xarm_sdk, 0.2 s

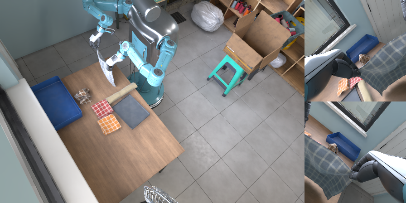R 448 -128 257, 7 9 -99, 100 -4 7, 0, tips 16 39 125, 24 48 125, 5 48 126. L 459 89 259, 6 -9 -99, -100 4 -7, 0, tips 15 -42 125, 17 -54 126, 4 -49 125. Base. Camera 932 908 1505, -39 -31 -87, -78 61 13
right.set_servo_cartesian([448.4, -127.7, 257.4, 176.2, -5.3, 88.0])
right.set_gripper_position(0)
right.move_thumb(15.7, 39.4, 125.0)
right.move_index(24.1, 48.1, 125.0)
right.move_middle(5.2, 47.9, 125.7)
left.set_servo_cartesian([458.5, 88.8, 259.4, -176.2, -4.9, -92.6])
left.set_gripper_position(0)
left.move_thumb(14.7, -42.4, 125.2)
left.move_index(16.5, -53.7, 126.1)
left.move_middle(3.8, -48.8, 124.6)
base.move(0.0, 0.0, 0.0)

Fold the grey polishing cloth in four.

right.set_servo_cartesian([426.3, -126.3, 249.4, 176.7, -4.8, 87.9])
right.move_thumb(17.1, 62.4, 115.5)
right.move_index(19.1, 34.7, 118.6)
right.move_middle(4.7, 41.3, 122.0)
left.set_servo_cartesian([435.2, 89.6, 251.4, -177.2, -4.8, -92.6])
left.move_thumb(17.0, -65.4, 115.7)
left.move_index(19.3, -37.0, 119.7)
left.move_middle(4.6, -44.1, 121.8)
